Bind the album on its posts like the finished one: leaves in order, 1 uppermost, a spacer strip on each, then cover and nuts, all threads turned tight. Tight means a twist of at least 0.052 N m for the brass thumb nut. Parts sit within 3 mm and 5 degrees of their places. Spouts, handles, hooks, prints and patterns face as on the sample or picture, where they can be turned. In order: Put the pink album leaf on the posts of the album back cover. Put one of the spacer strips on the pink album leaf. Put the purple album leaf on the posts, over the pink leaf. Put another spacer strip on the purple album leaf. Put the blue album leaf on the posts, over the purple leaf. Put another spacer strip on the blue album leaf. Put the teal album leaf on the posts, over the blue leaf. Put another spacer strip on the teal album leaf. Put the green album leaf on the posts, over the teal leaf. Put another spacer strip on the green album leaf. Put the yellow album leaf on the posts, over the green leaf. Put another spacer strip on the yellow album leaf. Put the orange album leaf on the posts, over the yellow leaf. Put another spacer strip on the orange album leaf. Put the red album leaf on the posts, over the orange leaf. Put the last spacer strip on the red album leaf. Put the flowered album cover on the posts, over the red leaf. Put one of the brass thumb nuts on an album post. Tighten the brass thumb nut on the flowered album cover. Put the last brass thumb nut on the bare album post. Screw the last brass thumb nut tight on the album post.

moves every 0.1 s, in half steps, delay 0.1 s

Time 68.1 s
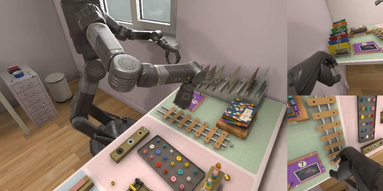C537 R543636414495570571478569430017t515524624i515570625m507543574r490540565l479540559e481564367 L545631515505593463407518531031t515476624i521430625m504431625r488430622l472428609e453593582

R477488509464454487500
R475488508464454487500
R475488508465452485500
R473490508464452487500
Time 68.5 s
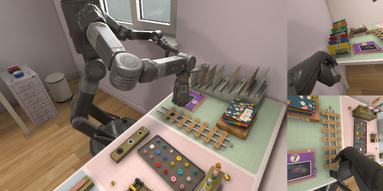C537 R538635414483587546510548413017t515524624i515570625m507544574r490540566l478540559e483563367 L545631515505593463407518531031t515476624i521430625m504431625r488430622l472428609e453593582

R473490508464454487500
R473492510464454487500
R473492510464454487500
R473492510464454487500
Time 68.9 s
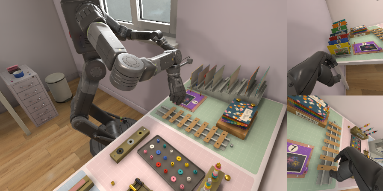C537 R533634414481597517543524413017t515524624i515570625m507544574r490540566l478540559e483563368 L545631515505593463407518531031t515476624i521430625m504431625r488430622l472428609e453593582

R473494508466456487500
R476502506470460488500
R480526505476468490500
R484550504483478494500
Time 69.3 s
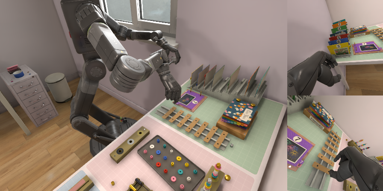C537 R529634414489599490568500427017t515524624i515570625m507544574r490540566l478540559e484566369 L545631515505593463407518531031t515476624i521430625m504431625r488430622l472428609e453593582

R491556504490488498500
R496550501
R498528500
R498510501
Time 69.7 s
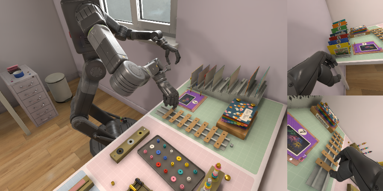C537 R527645414491598483574495433017t515524624i515570625m507544574r490540566l478540559e483572371 L545631515505593463407518531031t515476624i521430625m504431625r488430622l472428609e453593582

hold
hold
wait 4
R498516500
R498534500500498498500e502510507
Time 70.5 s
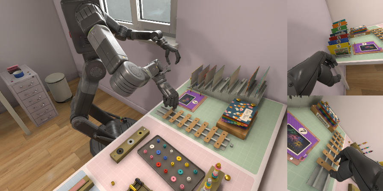C537 R527645415492598484574495433017t515524624i515570625m507544574r490540566l478540559e483572372 L545631515505593463407518531031t515476624i521430625m504431625r488430622l472428609e453593582

R498544501
R500536502
R500522502
hold
